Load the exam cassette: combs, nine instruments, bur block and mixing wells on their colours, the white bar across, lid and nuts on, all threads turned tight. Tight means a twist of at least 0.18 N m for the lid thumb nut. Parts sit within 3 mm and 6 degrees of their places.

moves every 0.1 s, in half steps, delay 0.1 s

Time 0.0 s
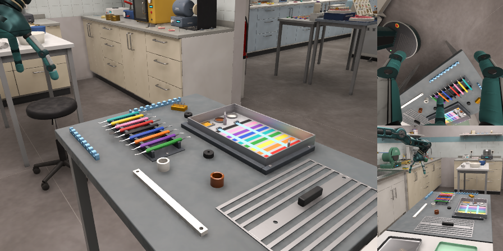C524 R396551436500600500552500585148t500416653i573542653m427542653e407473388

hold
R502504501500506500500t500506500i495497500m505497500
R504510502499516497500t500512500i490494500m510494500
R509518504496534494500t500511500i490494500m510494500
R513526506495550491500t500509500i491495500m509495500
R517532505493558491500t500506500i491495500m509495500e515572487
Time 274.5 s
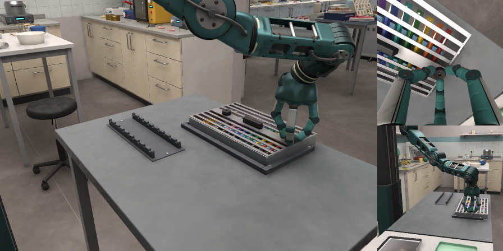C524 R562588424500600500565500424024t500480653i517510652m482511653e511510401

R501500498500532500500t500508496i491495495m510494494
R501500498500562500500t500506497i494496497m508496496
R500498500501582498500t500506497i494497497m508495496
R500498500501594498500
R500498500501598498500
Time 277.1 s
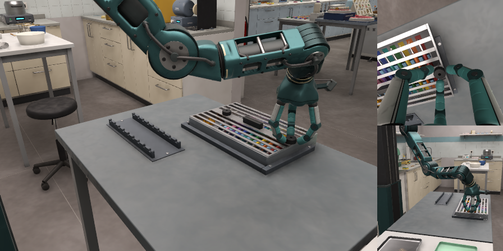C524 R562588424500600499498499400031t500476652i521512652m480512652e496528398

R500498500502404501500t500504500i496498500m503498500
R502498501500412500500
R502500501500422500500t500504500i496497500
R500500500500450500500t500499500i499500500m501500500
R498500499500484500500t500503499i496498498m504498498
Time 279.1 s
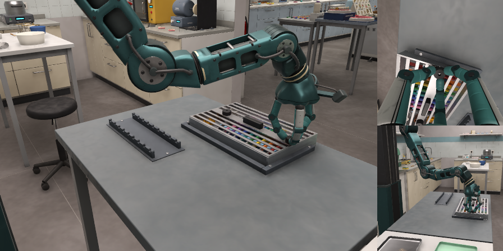C524 R562588424501600500410501456021t500480652i516509652m484509652e482537401

Rt500504499i495497498m505497498
Rt500501500i499499500m501499500
Rt500499500i501500500m499500500
Rt500499500i501501500m499501500
Rt500498499i502501499m499501499
Rt500498499m499501499
hold
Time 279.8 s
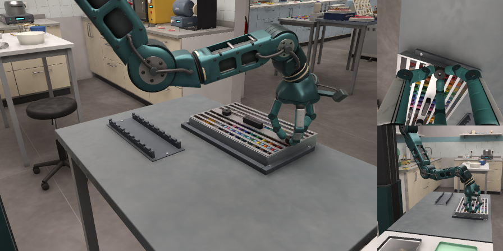C524 R562588424501600500410501456026t500478652i518510652m481511652e482537401

hold
R498500499499486502500
R498500499499448502500i501501500
R498500499500414500500t500499501i502501501m499501501
R500502500500400500500m498501501
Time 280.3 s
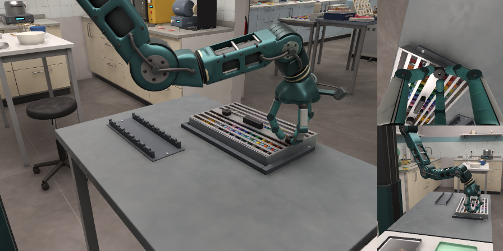C524 R562588424500600499430500429028t500477652i519511652m481511651e485536400

R503500499500398500500
R503500499500398500500i501501500
R502500501500398500500
R500500500500398500500
R500498500500402500500t500504500i496498500m503498500
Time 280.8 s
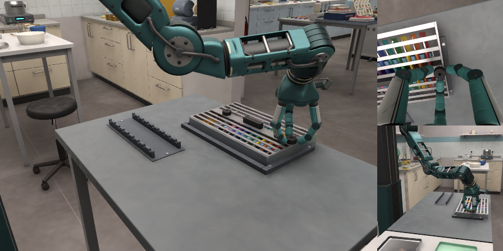C524 R562588424501600499513499401031t500476652i521512652m479512652e499525399

R502498501500410500500t500505500m504498500
R502500501499420502500t500505500
R500500500499444502500t500501500i499499500m501499500
R500500500t500505497i495497497m505497497
R500502500500516500500t500507496i492495496m507496496
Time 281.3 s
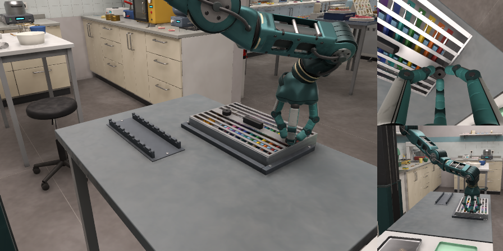C524 R562588424500600500565500424023t500480653i517510652m483510652e512509402

R498500499500550500500t500506497i494496497
R498498499500572500500t500506498i493496497m507496497
R498498499500586500500
R498498499501596498500t500508497i492495496m508495496
R498498499501602498500t500509496i491495495m510494495
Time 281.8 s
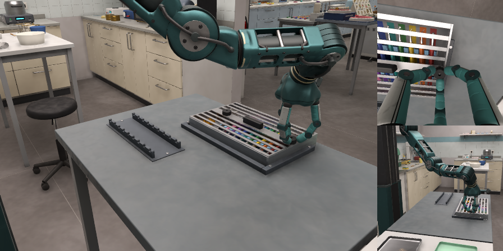C524 R563588424500600499507499400021t500480652i516509651m484509651e498526399

R498498499501602498500t500510495i489494494m511493494
R498498499500602500500
R500498500500602500500i490494495
R500498500501602498500
R500498500501596498500
